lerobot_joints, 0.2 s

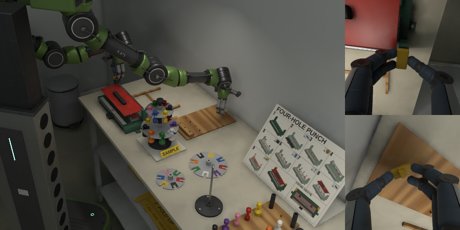R joints 58 43 39 34 -59 117, 474 -751 848, -3 0 -100, -99 11 3, 26, tips 0 -24 145, 12 23 147, -12 15 145. L joints -48 41 55 -39 -100 -92, 527 -187 929, -6 3 -100, 69 72 -2, 15, tips 0 16 145, 12 -16 146, -12 -17 146. Torso joints 675. Base. Camera -1244 -863 2038, 79 17 -58, 22 -97 2
{"right_j1.pos": 57.6, "right_j2.pos": 42.6, "right_j3.pos": 38.5, "right_j4.pos": 33.8, "right_j5.pos": -59.2, "right_j6.pos": 116.6, "right_grip.pos": 21, "right_thumb_x.pos": 0.0, "right_thumb_y.pos": -24.4, "right_thumb_z.pos": 145.1, "right_index_x.pos": 11.5, "right_index_y.pos": 22.9, "right_index_z.pos": 146.8, "right_middle_x.pos": -11.5, "right_middle_y.pos": 15.2, "right_middle_z.pos": 145.2, "left_j1.pos": -48.5, "left_j2.pos": 40.6, "left_j3.pos": 55.2, "left_j4.pos": -39.1, "left_j5.pos": -100.1, "left_j6.pos": -92.2, "left_grip.pos": 12, "left_thumb_x.pos": 0.0, "left_thumb_y.pos": 15.6, "left_thumb_z.pos": 144.8, "left_index_x.pos": 11.5, "left_index_y.pos": -16.2, "left_index_z.pos": 146.5, "left_middle_x.pos": -11.5, "left_middle_y.pos": -16.8, "left_middle_z.pos": 145.9, "t1.pos": 675.1, "forward.pos": 0.0, "left.pos": 0.0, "turn_left.pos": 0.0}

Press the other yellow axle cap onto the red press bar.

{"right_j1.pos": 57.6, "right_j2.pos": 42.6, "right_j3.pos": 38.6, "right_j4.pos": 33.8, "right_j5.pos": -59.3, "right_j6.pos": 116.6, "right_grip.pos": 9, "right_thumb_x.pos": 0.0, "right_thumb_y.pos": -19.1, "right_thumb_z.pos": 143.9, "right_index_x.pos": 11.5, "right_index_y.pos": 14.2, "right_index_z.pos": 144.1, "right_middle_x.pos": -11.5, "right_middle_y.pos": 15.0, "right_middle_z.pos": 145.2, "left_j1.pos": -48.5, "left_j2.pos": 41.4, "left_j3.pos": 53.2, "left_j4.pos": -39.2, "left_j5.pos": -99.6, "left_j6.pos": -91.9, "left_grip.pos": 0, "left_thumb_x.pos": 0.0, "left_thumb_y.pos": 10.1, "left_thumb_z.pos": 142.8, "left_index_x.pos": 11.5, "left_index_y.pos": -10.3, "left_index_z.pos": 144.5, "left_middle_x.pos": -11.5, "left_middle_y.pos": -12.5, "left_middle_z.pos": 144.7, "t1.pos": 675.1, "forward.pos": 0.1, "left.pos": 0.1, "turn_left.pos": 0.0}
